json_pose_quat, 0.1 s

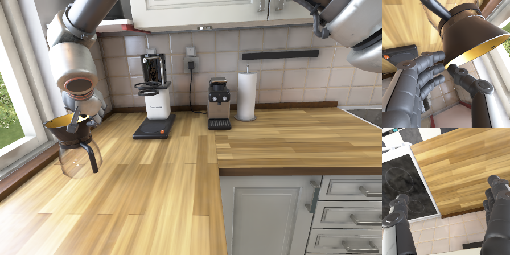R 596 81 1296, 0 0 -100, 0 100 0, 126, tips 0 -75 145, 23 74 147, 0 74 147, -23 74 147. L 252 950 1052, 57 53 -63, -37 85 38, 5, tips 0 11 145, 23 -11 147, 0 -11 147, -23 -9 145. Base. Camera -228 487 1238, 89 26 -38, 26 -96 -5
{"right": {"position": [0.596, 0.081, 1.296], "rotation": [0.000, 0.000, 1.000, 0.000], "gripper": 0.126, "thumb": [0.000, -0.075, 0.145], "index": [0.023, 0.074, 0.147], "middle": [0.000, 0.074, 0.147], "ring": [-0.023, 0.074, 0.147]}, "left": {"position": [0.252, 0.950, 1.052], "rotation": [0.346, -0.107, 0.897, 0.255], "gripper": 0.005, "thumb": [0.000, 0.011, 0.145], "index": [0.023, -0.011, 0.147], "middle": [0.000, -0.011, 0.147], "ring": [-0.023, -0.009, 0.145]}, "base": [0.000, 0.000, 0.000]}

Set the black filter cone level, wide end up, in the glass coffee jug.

{"right": {"position": [0.596, 0.080, 1.296]}, "left": {"position": [0.243, 0.922, 1.085], "rotation": [0.346, -0.107, 0.897, 0.253], "gripper": 0.031, "thumb": [0.000, 0.028, 0.145], "index": [0.023, -0.026, 0.147], "middle": [0.000, -0.026, 0.147], "ring": [-0.023, -0.026, 0.146]}}
